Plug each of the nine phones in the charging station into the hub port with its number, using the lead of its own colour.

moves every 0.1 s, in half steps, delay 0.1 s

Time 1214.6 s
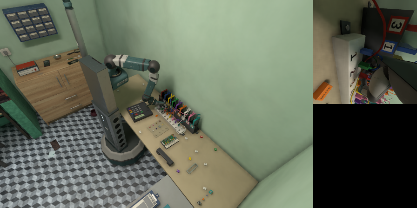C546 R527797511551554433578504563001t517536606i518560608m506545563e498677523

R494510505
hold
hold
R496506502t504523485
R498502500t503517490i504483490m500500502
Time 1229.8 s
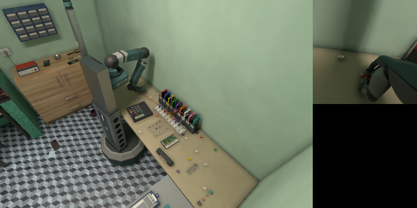C546 R463809597490588546598500521000t518538605i519556607m507545563e475689597

hold
hold
R506502495503498490500
R509504489506496479500
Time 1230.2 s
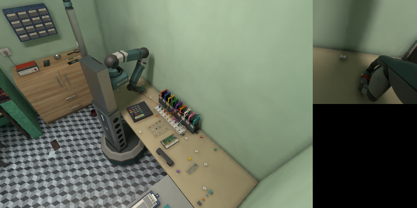C546 R462809598490588546598500522000t518538605i519556607m507545563e474690598

R511504487508496477500
R509502489506498481500
R506502495503498490500
hold
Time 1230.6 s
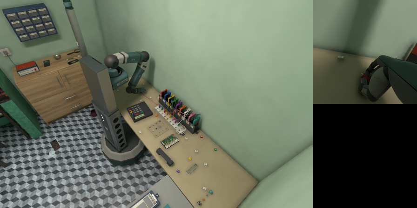C546 R464809595502587550596484524000t518538605i519556607m507545563e475698594

R500500500
hold
Rt501506497i501495498
Rt500502499i500498499
R500500498t500499500i500501500
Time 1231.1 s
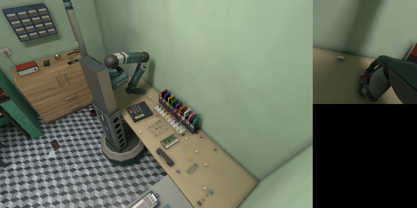C546 R465810595503587550595483525000t518538605i519556607m507545563e475699594

Rt500496501i500503500
Rt500495501i499505500
Rt500490500i499511500m500499505
Rt500488500i499509500m500500506
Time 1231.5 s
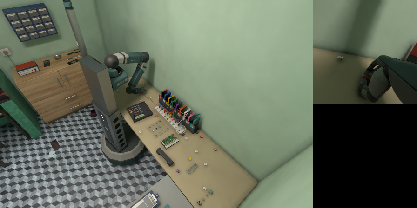C546 R465809595503587550595483524003t518535606i518561607m507545563e475699594

Rt499487501m500500506
Rt499490501m500500506
Rt498493501m500499505
Rt498496500i500500501
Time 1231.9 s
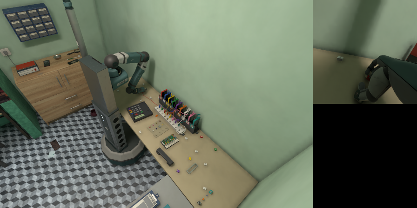C546 R465809595503587550595483524019t519523606i517568607m507545571e475698594

Rt497498500m500499502
Rt497499500
hold
Rt498500500
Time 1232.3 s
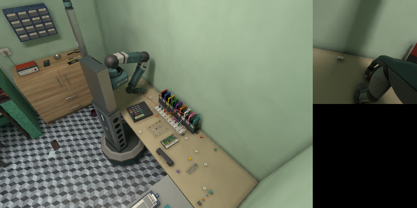C546 R464809595503587550595483524019t518522605i517568608m507543574e475698594

Rt497501500
hold
Rt496502500
Rt496502500
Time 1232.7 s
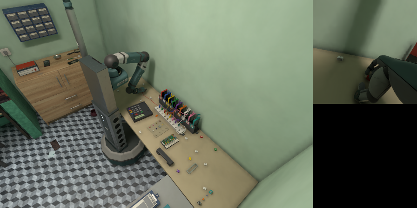C546 R464809595503587550596483524018t518523605i517568608m507543574e475698594

Rt496503500
hold
Rt497502501
R502504502500500500500t497502502
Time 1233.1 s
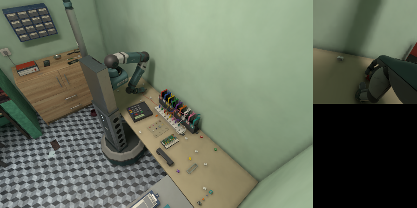C546 R464809595503587550596483524016t517525605i517568608m507543574e475698594

R500502498499504508500
R498502496496508517500
R497500494494510521500
R497498494494510519500t498499501
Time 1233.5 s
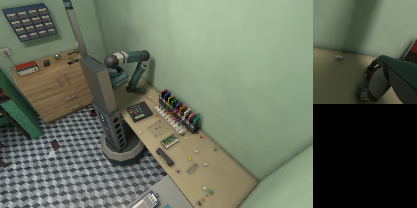C546 R464809594497588548598492521013t515527607i517568608m507543574e476695594

R498498496497506510500t501499500
R498498498498502504500t502499499
hold
hold
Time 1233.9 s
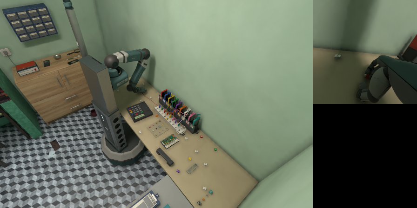C546 R463809594492588546599500517014t516526607i517568608m507543574e477691595

Rt501499500
hold
hold
R507494491494498499500
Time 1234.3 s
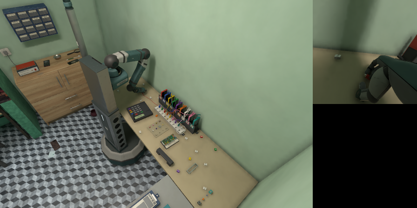C546 R463809594492588546599500517015t517526606i517568608m507543574e477691595

R514486482488498497500
R514484480488498497500
R512488483490498497500
R509494489492498499500
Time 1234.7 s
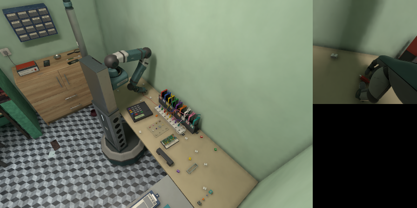C546 R466806590493592539598500519015t517526607i517568608m507543574e481686591

R503496494
R502498498
hold
hold
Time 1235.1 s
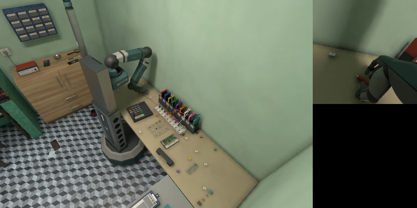C546 R467806589493593537598500519015t517526607i517568608m507543574e482684590

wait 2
R502498500504504500500t500505500i500495500
R502498502508508501500
R504502504512512501500t501504500i501495500
R509506505516516502500t501502500i501496500
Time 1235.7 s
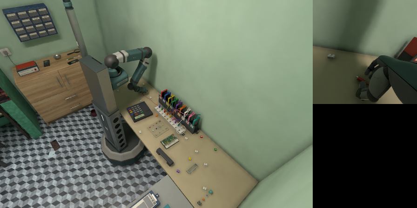C546 R467805589494592540599500517010t517529607i517565608m507543574e482685590

R509506505516514502500
R506504503512510501500t500502500
R504502502508506501500t500499499i500499499
R502502500504504502500t500502498i500496498m500500499
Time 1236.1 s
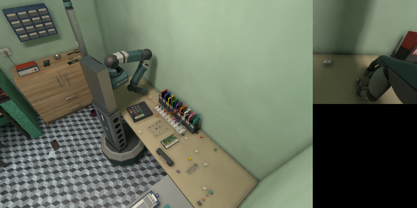C546 R469806591497587550600500507006t518531607i518561608m507543574e481689590

Rt500502500i499500500m499500500
Rt500502499i500498499
Rt500501501i500502501m500500501
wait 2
R502504500
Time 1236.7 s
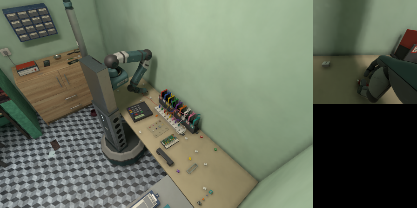C546 R469807591498586551600500505003t518533606i518561608m506543574e481690589

R502506502
R500506502
R500506500
R498506500t499499501
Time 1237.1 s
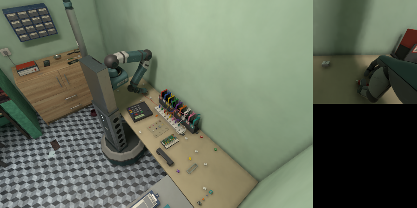C546 R469807591497586551600500505003t518534606i518561608m506543574e481691589

R496504500t499498501
R494506499500498498500
R494506499t498497502
R492506499500498500500
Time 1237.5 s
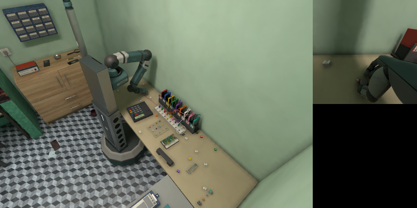C546 R468808591498586552600500505002t519535604i518561608m506543575e481692590

R492506499t497496504
R492506499t497495504
R494508499500498500500t497494505
R494510501t496493505
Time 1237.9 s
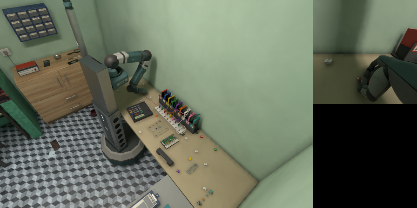C546 R467808590497586552600500506001t519536604i518561608m506543575e480693590

R494510501t496493505
R496510502t498497502
R496504500500498500500t501502499
R496504500t502503498
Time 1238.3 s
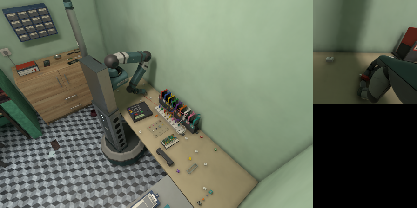C546 R466809591497586552600500507007t516530608i518561608m506543575e480694591

R498504500
R498504500
hold
Rt500501500
